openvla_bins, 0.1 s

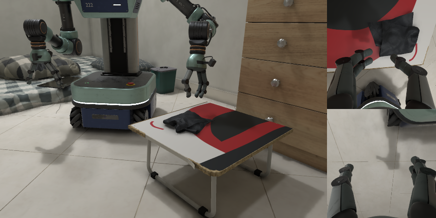R -544 -124 1115, -1 94 33, 99 4 -10, 126, tips 0 -75 146, 12 74 147, -12 74 147. L 117 -59 936, -7 99 11, -76 2 -65, 40, tips 0 29 145, 12 -28 146, -12 -28 146. Camera 559, 0 -94 -34

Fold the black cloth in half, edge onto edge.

128 128 128 128 128 128 255 128 128 128 128 128 128 128 128 128 131 131 135 119 125 138 80 128 128 128 128 128 128 128 128 128
